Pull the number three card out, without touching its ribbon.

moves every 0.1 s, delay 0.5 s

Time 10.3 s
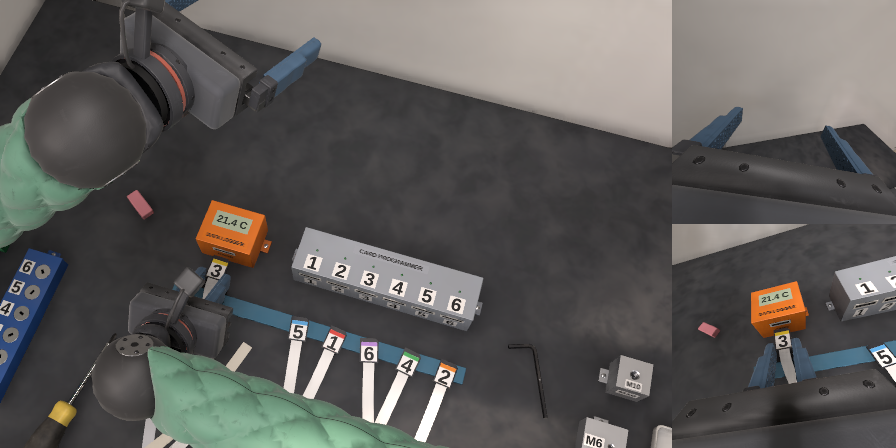C566 R458726335521566572596500471023e554663237 L481637368556530577579509439110e360706318

hold
hold
hold
R500498499501500500537
hold
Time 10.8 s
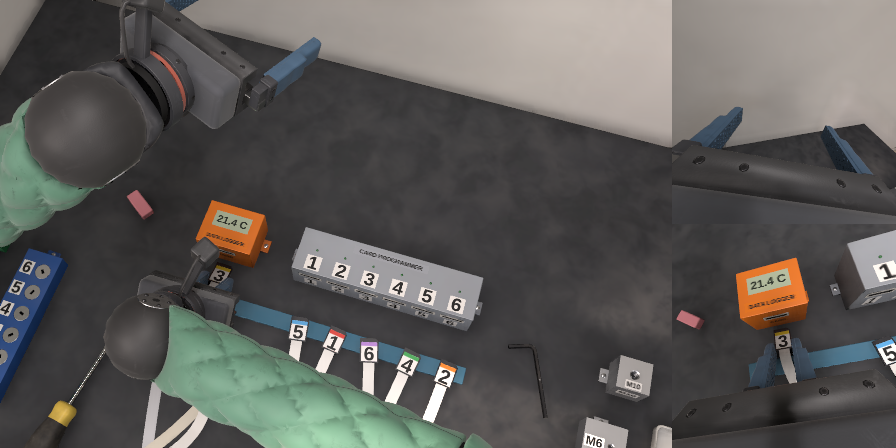C566 R458731335516582555596500471023e553663238 L481637369556530577579509439110e360706318

hold
hold
hold
hold
R500497499
R500487498502500499500
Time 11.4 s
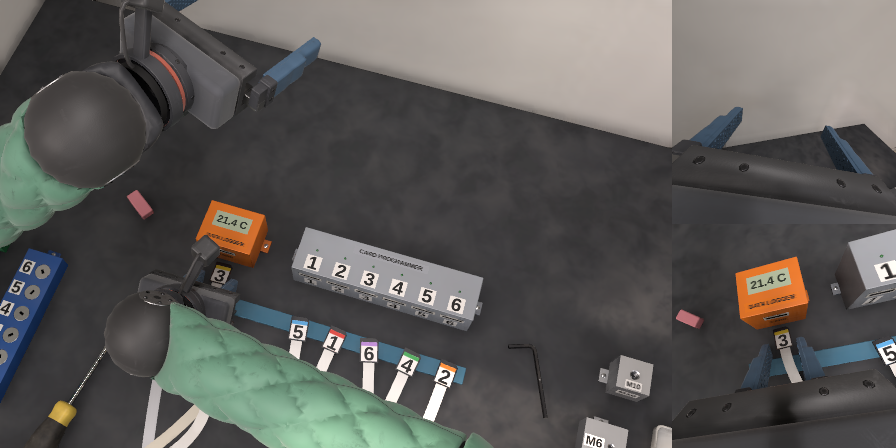C566 R458731335516582555596500471057e553663238 L481637369556530577579509439110e360706318

R499474497505500498500e498489499
R497463493508500497500e500483496
R496458489509500497500e501482494
R496456485510500497500e503483492
R495459483510500497500e503484492
